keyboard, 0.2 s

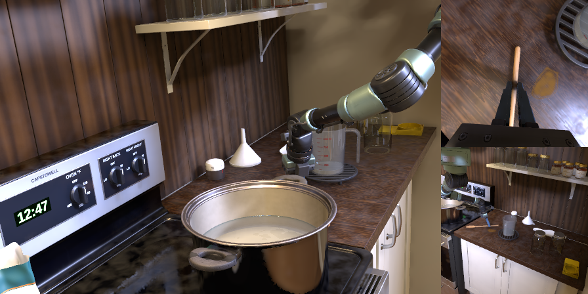R 163 548 1273, -7 95 31, 98 0 22, 11. Camera 564, -3 29 96, 100 9 0

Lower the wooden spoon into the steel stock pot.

> x10
